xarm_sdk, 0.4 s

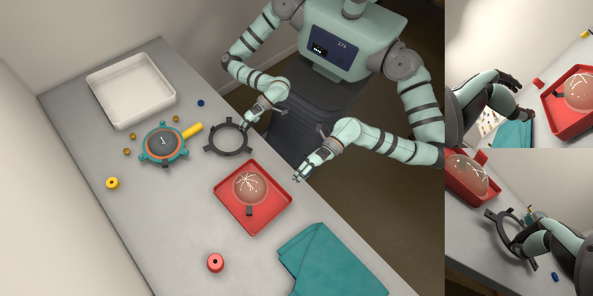R 479 -84 44, 28 -8 -96, 92 -28 29, 0, tips 14 36 103, 17 47 105, 4 47 105. L 564 200 168, 55 -5 -83, -83 7 -55, 50, tips 13 -8 104, 18 -70 106, 3 -71 105. Base. Camera 994 243 979, -36 -32 -88, -67 74 1
right.set_servo_cartesian([479.3, -83.7, 43.8, 163.3, -0.3, 73.3])
right.set_gripper_position(0)
right.move_thumb(13.8, 35.7, 103.3)
right.move_index(17.2, 47.4, 105.3)
right.move_middle(4.3, 47.0, 105.4)
left.set_servo_cartesian([563.8, 199.9, 167.8, -146.6, -0.1, -95.2])
left.set_gripper_position(530)
left.move_thumb(12.9, -7.6, 104.3)
left.move_index(17.9, -70.4, 105.5)
left.move_middle(3.4, -70.7, 104.8)
base.move(0.0, 0.0, 0.0)

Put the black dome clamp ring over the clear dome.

right.set_servo_cartesian([478.8, -83.9, 79.0, 162.0, -0.4, 73.3])
right.move_thumb(19.7, 73.0, 75.7)
right.move_index(15.3, 18.4, 86.3)
right.move_middle(4.3, 30.0, 95.4)
left.set_servo_cartesian([563.7, 199.8, 167.9, -146.5, 0.0, -95.2])
left.set_gripper_position(532)
left.move_thumb(12.6, -7.0, 105.0)
left.move_index(17.9, -70.1, 105.5)
base.move(0.0, -0.1, 0.0)
